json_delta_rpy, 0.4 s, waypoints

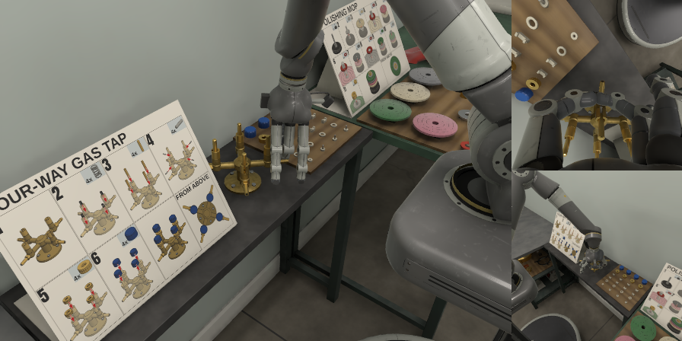R 526 -93 81, 7 7 -99, -70 71 0, 0, tips 0 -11 157, 30 95 176, 0 6 159, -30 106 172. Base. Camera 8 666 727, 49 -62 -61, -79 -62 0

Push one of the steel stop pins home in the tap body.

{"arm": {"position": {"x": 2.2, "y": 2.7, "z": -1.6}, "thumb": {"thumb_x": 0.0, "thumb_y": 7.2, "thumb_z": -4.0}, "index": {"index_x": 0.0, "index_y": 0.1, "index_z": -0.1}, "middle": {"middle_x": 0.0, "middle_y": -12.6, "middle_z": -7.5}, "ring": {"ring_x": 0.0, "ring_y": 2.0, "ring_z": -1.0}}}
